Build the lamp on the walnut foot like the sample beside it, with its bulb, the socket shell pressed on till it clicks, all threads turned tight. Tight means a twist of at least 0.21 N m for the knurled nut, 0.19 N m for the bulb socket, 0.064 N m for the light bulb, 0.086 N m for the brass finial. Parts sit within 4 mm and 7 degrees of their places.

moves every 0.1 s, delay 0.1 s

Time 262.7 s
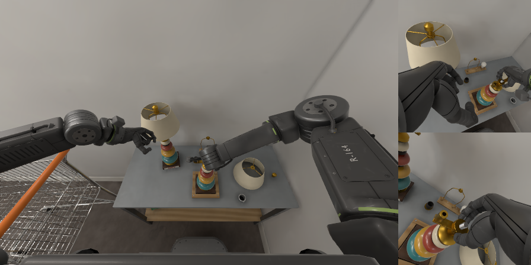C548 R511636332499600498532502595022t511521604i520556605m506556605r492533553l483533548e568552311 L460596322564572474497469405023t513485591i514436591m505463563r492467555l482467550e375552260 E500548

R501498499502520499500t501503500i500498500m500498500r500500501l500500501e462473504
R501498499501496499500t501499500i500501500m500501500
R502499500501469500500t501499500i500502500
R502500499500447500500t501498500i500503500m500502500e534490494
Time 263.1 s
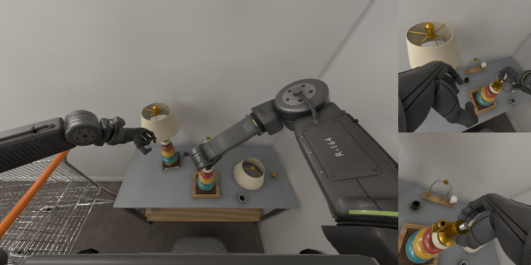C548 R511637332500600500540500592026t510519604i521557605m506558605r492533553l482533549e560545312 L460597321564572474497469405023t513485591i514436591m505463563r492467555l482467550e375552260 E500548

R501499498500433500500t501499500m500502500e559503489
R502499498500429500500e573518483
R502498499501439500500e565522482
R503499499502455501500t501504500i499496500m500496500r500500502l500500501e551522483
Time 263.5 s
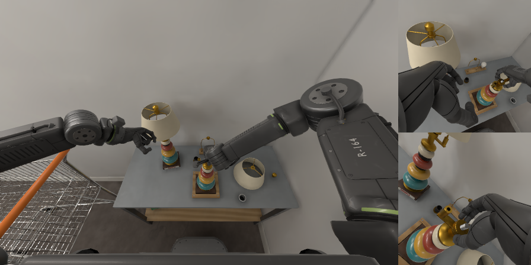C548 R511636331500600499464501593028t511519604i521559606m506560606r492533554l482533549e578547308 L460596322564572474497469405023t513485591i514436591m505463563r492467555l482467550e374552260 E500548

R502499499502480501500t501506500i499494500m500494500e533526487 Le500500501
R501499499501505501500t501503500i499494500m500494500
R500500499500532500500t500503499i500497499m499498499
R501500499499554500500t501509498i499496498m499496498r500501499l500500499e469517512
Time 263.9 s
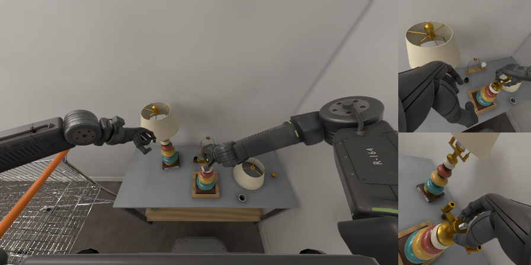C548 R511636332500600500469500595024t511520605i520556606m505556606r492533555l482533550e585554305 L460596322564572474497469405023t513485591i514436591m505463563r492467555l482467550e375552260 E500548

R501500498499567500500t502515496i499494498m499495497r500500497l500500498e446501519
R501499499500571500500t503515496m500494497e428481521 Le500502502
R501499499501561499500i499493499r500500498l501500498e429471516
R501498499502545499500t503510498i499494499m500495499e441470510 Le499499501
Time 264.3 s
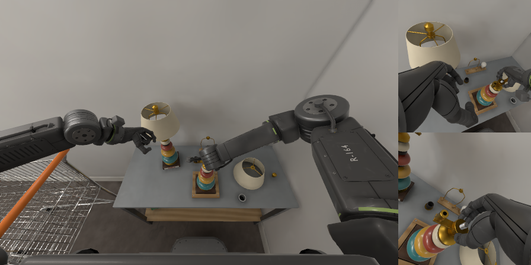C548 R511636332499600498532502595022t510522604i520556605m505557605r492534553l482533547e568552311 L460596322564572474497469405023t513485591i514436591m505463563r492467555l482467550e375552260 E500548

R501498499502520499500t502503500i500498500m500498500l500500501e462473504
R502498499501497499500t501499500i500501500m499500500r500500501
R502499499500469500500t502498500i500502500m500500499
R502499499500448500500t502498500i500503500m500502500e534490494
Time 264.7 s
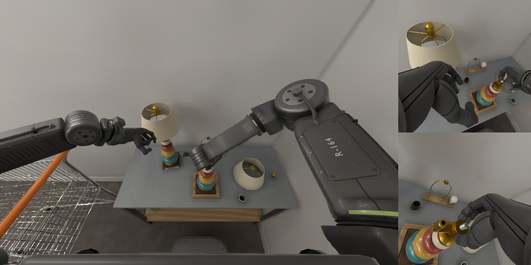C548 R511637332500600500540500592025t510519604i521557606m505558605r492534553l482533548e561545312 L460597321564572474497469405023t513485591i514436591m505463563r492467555l482467550e375553260 E500548

R501499498500433500500t501499500m500502500e559504489
R502499498500429500500e572517483 Le500498501
R502499499501439500500e566521482
R503498499502455501500t501503500i499495499m500497500r499500502l500500502e551521483
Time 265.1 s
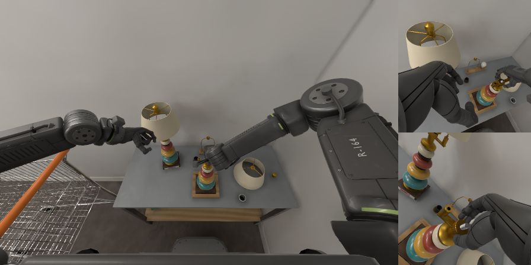C548 R511636331501600499464501593028t511518604i521559606m505559605r492534553l482533548e578547308 L460596322564572474497469405023t513485591i514436591m505463563r492467555l482467550e374552260 E500548

R502499500502480501500t501505500i499493499m500495500e533526487 Le500499501
R501499499501504501500t501505500m500495500r500500502
R500500499500532500500t501500500i500499500m500499500
R501500499500554500500t501506499i499497499m500498499l500500499e469517512
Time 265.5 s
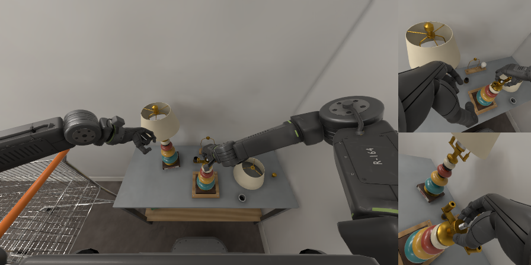C548 R511636332500600500463500593024t512519605i520556606m505556606r492534556l482533550e585554305 L460596322564572474497469405023t513485591i514436591m505463563r492467555l482467550e375551260 E500548

R501500498500568500500t502512497i499495498m500496498r500500498l500500498e447502519
R501499499500571500500t502515496i499493498m500494497l501500498e428481521 Le501500501
R500498499501561499500t504514497r500500497l501500498e429472516
R500498499502545499500t504510498i499494499m500495499e441470510 Le500501500
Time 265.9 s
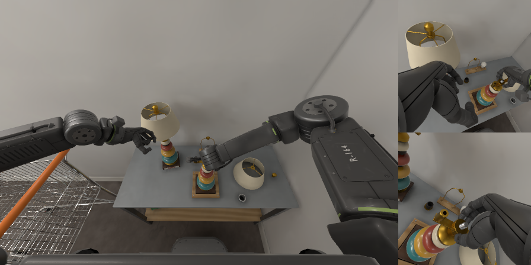C548 R511637332499600498532502595022t509522604i521556605m505556605r492534553l482533548e568552311 L460596322564572474497469405023t513485591i514436591m505463563r492467555l482467550e375552260 E500548

R501498499502520499500t502503500i499499500m500498500r500500501l499500500e463473504
R502498499501496500500t502499500i500501500m499500500l500500501
R502499499500469500500t502498500i500502500m500500499l500500501
R502499499500448500500t502498500i500503500m500501500l500500501e535490494
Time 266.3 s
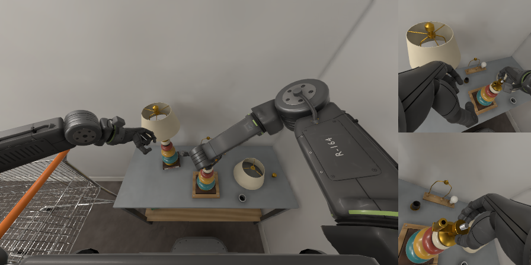C548 R511637332499600500539500592025t509519604i521557605m505558605r492533554l482533548e561545312 L460597321564572474497469405023t513485591i514436591m505463563r492467555l482467550e375552260 E500548

R501499498500433500500m500502500e559502489
R502499498500429500500e573517483
R502498498501439500500e565520482
R503498499502454501500t501500500i500501500e550520483
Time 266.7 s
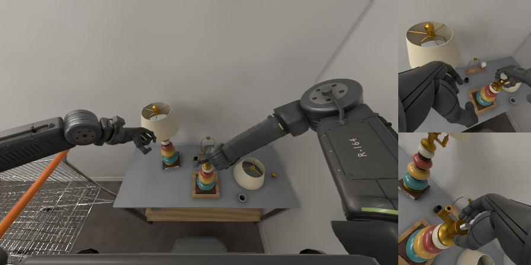C548 R511637331500600499470502595028t510518604i521559605m505559605r492534554l482533549e579547308 L460596322564572474497469405023t513485591i514436591m505463563r492467555l482467550e375552260 E500548

R502498500502473501500t502500500m501501500r500500501l500500501
R501499499501486501500
Ri499500500
Rl501500500
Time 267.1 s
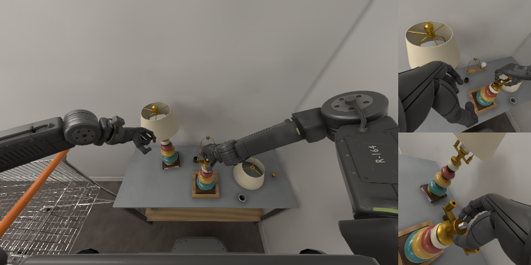C548 R511636332500600500448500586029t512518604i520560605m505560605r492534555l482533550e586549305 L460596322564572474497469405023t513485591i514436591m505463563r492467555l482467550e375552260 E500548

hold
hold
R501500499500508500500t501502500i500497500m500497500e503515499 Le500499502
R501500499500519500500t501504500i500495500m500495500
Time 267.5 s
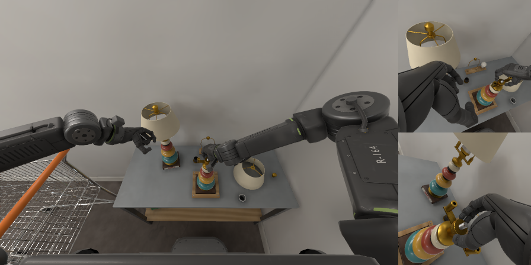C548 R511636332500600500449500586028t512519604i520559605m506560605r492534555l482533550e586550305 L460596322564572474497469405023t513485591i514436591m505463563r492467555l482467550e375552260 E500548

R501500499500538500500i500495500m500495500
R501500499500555500500t500499500i500499500m500494500e467516513
R500500498500568500500t501504499i500498499m500498499e444500520
R500499498500571500500t502510498i499495498m500497498r500500498l500500499e427480522 Le500502501
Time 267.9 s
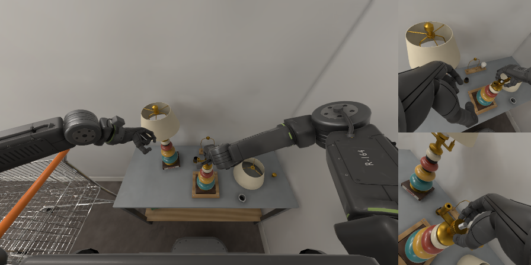C548 R511637332499600499496501600025t512519604i520557606m506556606r492534555l482533550e579556308 L460596322564572474497469405023t513485591i514436591m505463563r492467555l482467550e374552260 E500548

R500498498501561499500t502515497i499493498m499495497l500500498e429472516
R501498499501545499500t502510498i499495499m499495498e441470510 Le500499501
R501498499501520499500t502502500i500499500m500498500r500500501l500500501e463473504
R502498499501496499500t503498500i500501500m501500500
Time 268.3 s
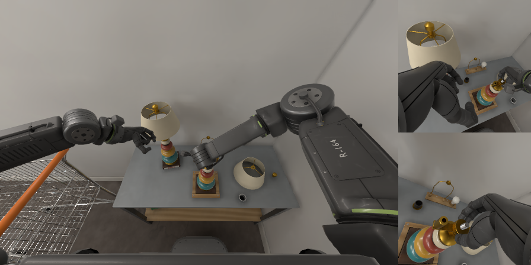C548 R511636331499600500549501587023t509521604i520556605m505558606r492533554l482533548e561548312 L460596321564572474497469405023t513485591i514436591m505463563r492467555l482467550e375552260 E500548

R503499499501468499500t503497500i500502500m501500500
R502499499500447500500t502497500i500502500m500501500e534490494
R501499498500433500500i500502500e559503489
R501499498500429500500e574518483
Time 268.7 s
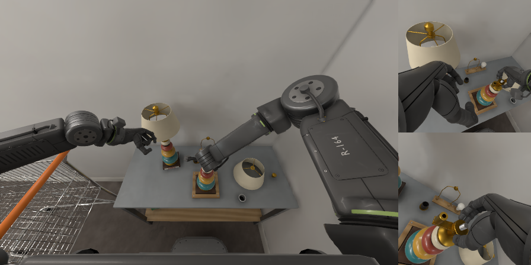C548 R511637332500600499507501600028t512517604i520558605m506559606r492534555l482533549e567544311 L460596321564572474497469405023t513485591i514436591m505463563r492467555l482467550e375552260 E500548

R502498498501439500500t500501500i500502500m500502500e568523481
R503498499501454501500e551520483 Le500499500
R502498500502472501500t501501500
R501499500501486501500r500500501
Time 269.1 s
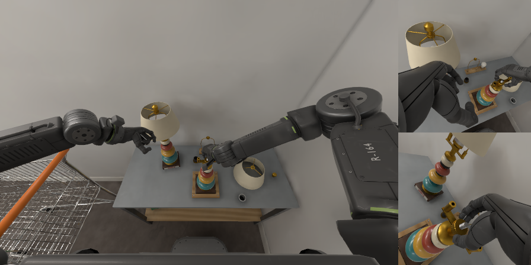C548 R511636332500600499452501588030t512518604i520560605m506560606r492534555l482533549e584549306 L460596321564572474497469405023t513485591i514436591m505463563r492467555l482467550e374552260 E500548

hold
Rm499500499
hold
hold
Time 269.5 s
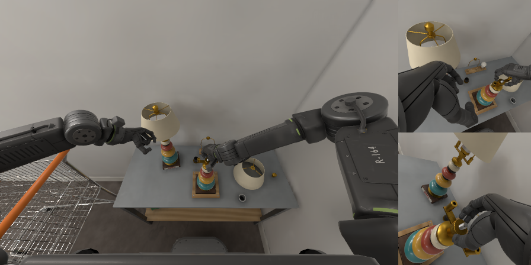C548 R511637332500600500448500586030t512518604i520560605m505560605r492533556l482533550e586550305 L460596322564572474497469405023t513485591i514436591m505463563r492467555l482467550e375552260 E500548

R501499498t500502500i500497500m500497500
Rt500504500i500495500m500496500
Ri500495500m500495500
Rt500499500i500495500m500495500
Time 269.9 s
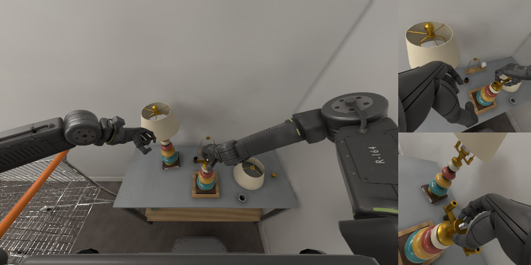C548 R511636332500600500448500586025t512519604i521557606m505556605r492533556l482533550e586550305 L460596322564572474497469405023t513485591i514436591m505463563r492467555l482467550e375552260 E500548

Rt501504499i499497499m500499499
Rt501515497i498493498m500495498r500500498l500500499
Rt502525493i498490497m500491496l500500498
Rt503527491i498488496m500489496r500500497
R501499499500501500500t503526490i498486495m500487495l501500498
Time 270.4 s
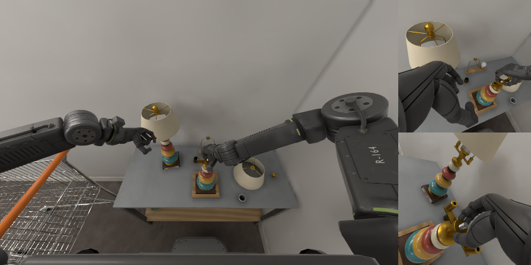C548 R511636332500600500448500586021t513522604i520556605m505556605r492533553l482533548e586550305 L460596322564572474497469405023t513485591i514436591m505463563r492467555l482467550e374552260 E500548

R500499500500508500500i498485495r500500498l501501498e503513499 Le501500503
R501499500500517500500r500500498
R501500499500533500500t503526490r500500498l500500498
R501500499500547500500e475518510
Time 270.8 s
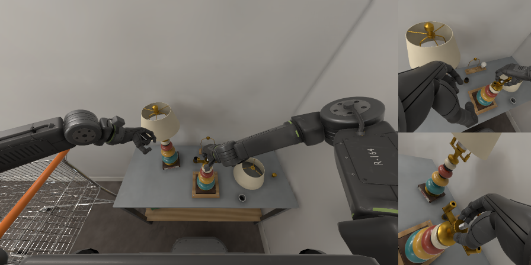C548 R511636332500600500462500592021t511522604i520555605m506556605r492533551l483534546e586554305 L460596322564572474497469405023t513485591i514436591m505463563r492467555l482467550e375552260 E500548

R501500499500557500500i498487496r500500498l500500498e458505516
R501500499500560500500e445490519
R502499499501552500500t508526490r500501498e445483516 Le501499501
R502499499501541499500e452480511
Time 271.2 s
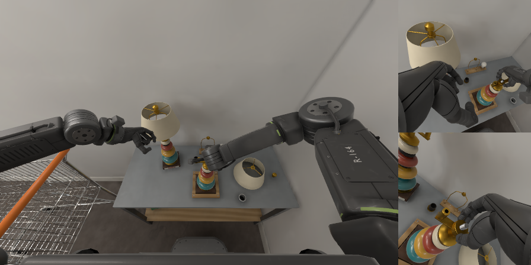C548 R511636332499600499521501598020t506522604i520554605m506556605r492534549l482534544e572553310 L460595322564572474497469405023t513485591i514436591m505463563r492467555l482467550e375552260 E500548

R503499499501525499500t512527490m498486494l500501499
hold
Rt513527490r499501499
R503499499500502500500
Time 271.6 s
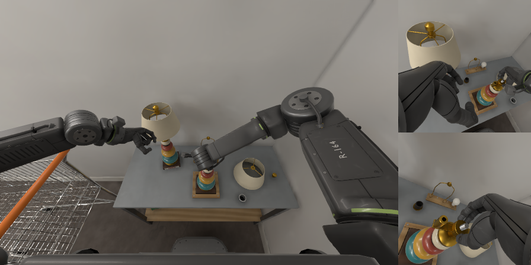C548 R511637332500600500541500591020t507522604i521554605m505556605r492535548l482535543e565551312 L461596321564572474497469405023t513485591i514436591m505463563r492467555l482467550e375552260 E500548

R502499499t513527490
hold
hold
Rt507514497i498494499m500494498e498498500
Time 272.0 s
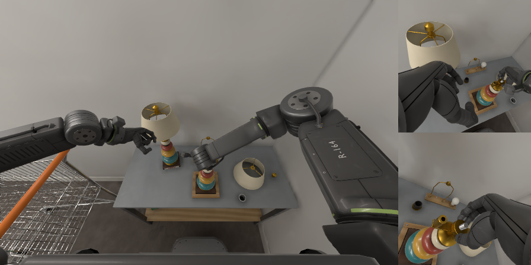C548 R511637332500600500542500591020t508522604i521554605m504555605r491535547l482535543e565551312 L460596322564572474497469405023t513485591i514436591m505463563r492467555l482467550e375552260 E500548

Rt499500500i500499500m500499500e496495500
R501499499t500499500i500501500m500501500 Le500499500
Rt500499500i500501500m500502500
Rt501499500i500502500m500502500
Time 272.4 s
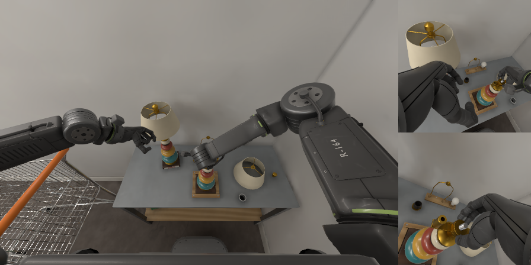C548 R511636332500600500542500591025t507519604i521556606m505557605r491535547l482535543e563549312 L460596321564572475497469405023t513485591i514436591m505463563r492467555l482467550e375552260 E500548

Rt501498500i500503500m500503500
Rt503496500i499506500m500504500r500499503l500499501
Rt504497500i499504500l500498505
Rt503499500m501502500
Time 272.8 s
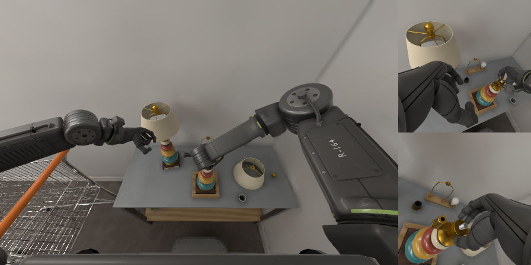C548 R511636332500600500542500591032t510516604i521561606m505561605r491534550l482534545e563549312 L460596322564572475497469405023t513485591i514436591m505463563r492467555l482467550e375551260 E500548

Rt502501500r500500505l500500502
Rr500500504l500500501
Rt501501500r500500504l500500501
hold
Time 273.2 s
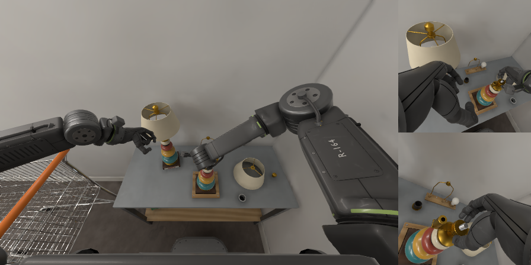C548 R511636332500600500542500591032t512517604i521561606m505562605r492534555l481533548e563549312 L460596321564572474497469405023t513485591i514436591m505463563r492467555l482467550e375551260 E500548

Rl501500501
Rl501500501
Ri499500500
Rl500500501
R501499499500496500500t501502500i500498500m500499500
R501499499500488500500t501508499i500495499m500496499r500500499
R502499499500475500500t500502500i500498500m500499500r501500500
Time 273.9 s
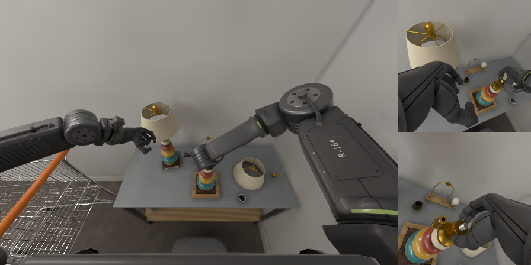C548 R511636332500600500538500592028t513519604i520559605m505560605r492534555l482533550e564548312 L460596321564572474497469405023t513485591i514436591m505463563r492467555l482467550e375551260 E500548

R502499499500460500500t500499500i500501500r500500501
R502500499500447500500r500500501e541494491
R502500498500440500500e555506486
R502499498500443500500e557517483
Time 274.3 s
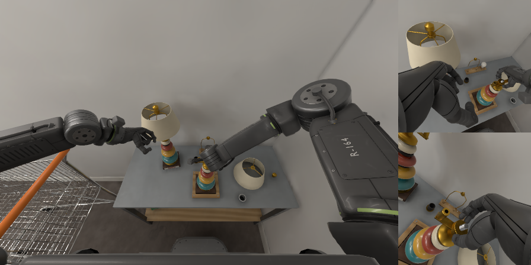C548 R511637332500600499483501599029t513518604i520560605m506560605r492534556l482533550e574546310 L460596322564572474497469405023t513485591i514436591m505463563r492467555l482467550e375551260 E500548

R502499498501453501500e550518483
R502499499501467501500e536517486
R501499500501481501500
hold
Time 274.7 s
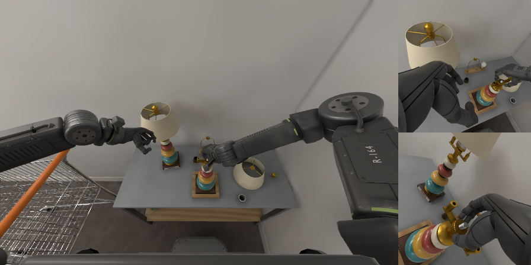C548 R511636332500600500450500587029t513518604i520560605m506560605r492534556l482533550e586551305 L460596322564572474497469405023t513485591i514436591m505463563r492467555l482467550e374551260 E500548

hold
Rt500504500i500495500m500495500
hold
Rt500499500i500494500m500495500
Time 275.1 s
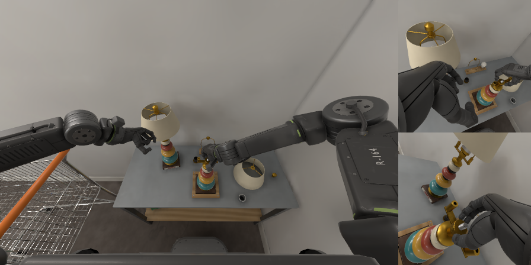C548 R511636332500600500448500586025t513519604i520556606m506557605r492534556l482533550e587552305 L460596322564572474497469405023t513485591i514436591m505463563r492467555l482467550e375551260 E500548

Rt500499500i500499500
Rt501510498i499495498m500496498r500500499
Rt502521495i498490497m499492497r500500497l500500498
Rt502527491i498486496m499488495l501500498
Ri498487496r500500497
